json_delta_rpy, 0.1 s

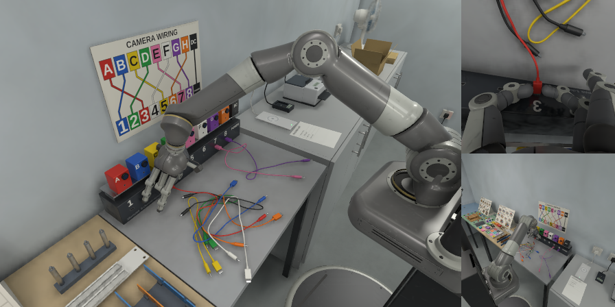R 658 416 896, 20 12 -97, -38 92 3, 15, tips 0 -21 159, 30 94 176, 0 17 161, -30 95 176. Base. Camera 1 725 1558, 59 -54 -60, -67 -75 1

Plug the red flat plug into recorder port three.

{"arm": {"grip": 0.12}}
